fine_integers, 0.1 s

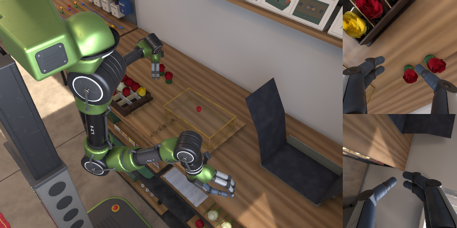R 281 -536 247, 42 -66 -62, 33 -52 79, 13, tips 0 -15 146, 12 14 146, -12 14 147. L 640 247 110, -1 0 -100, 71 70 -1, 65, tips 0 42 145, 12 -40 147, -12 -41 146. Base. Camera -203 -835 1164, 46 53 -71, 74 -68 -3
28079,-53650,24665,21641,6318,3072,1251,0,-1541,14572,1152,1448,14632,-1151,1391,14674,63954,24685,10991,-12102,-28879,105,6543,0,4199,14515,1151,-4044,14668,-1152,-4065,14617,0,0,0

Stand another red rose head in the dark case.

28067,-53656,24662,21645,6313,3072,1224,0,-1514,14577,1151,1419,14626,-1151,1383,14678,69830,23699,10299,-12235,-28933,-12,6588,0,4224,14516,1152,-4062,14665,-1152,-4047,14614,-4,-12,-2
